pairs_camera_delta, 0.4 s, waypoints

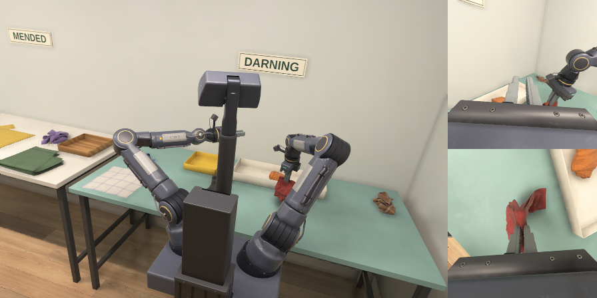R 313 148 1397, -3 81 58, 61 -45 65, 5. L 85 -77 1369, 91 -10 39, 40 39 -83, 13. Base. Camera 861, 8 -92 -40

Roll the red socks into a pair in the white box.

R: position x=-2 y=-60 z=+4 rotation rx=+6.9 ry=-8.1 rz=-4.9 grip=+1 | L: position x=+0 y=+0 z=+0 | base forward=+0 left=+0 turn_left=+0.0
